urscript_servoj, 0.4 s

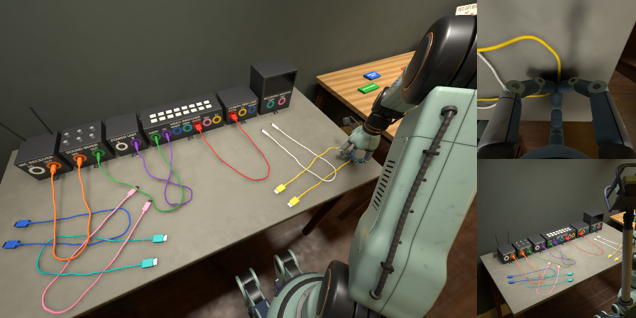R joints 52 28 100 13 45 58, 291 -399 6, 0 0 -100, -48 -88 0, 2, tips 0 -9 135, 8 5 135, -8 5 135. Torso joints 166. Base. Camera 49 179 589, 56 -25 -79, -41 -91 0
servoj([0.9113, 0.4898, 1.7503, 0.2192, 0.7891, 1.0101])
rq_move(251)
set_thumb([0.000, -0.009, 0.135])
set_index([0.008, 0.005, 0.135])
set_middle([-0.008, 0.005, 0.135])
set_torso([0.166])
set_base([0.000, 0.000, 0.0000])

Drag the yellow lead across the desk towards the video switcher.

servoj([0.8753, 0.3159, 1.8411, 0.1983, 0.8643, 1.0720])
rq_move(255)
set_thumb([0.000, -0.001, 0.129])
set_index([-0.003, -0.001, 0.127])
set_middle([0.003, -0.001, 0.127])
set_base([0.000, 0.000, 0.0001])
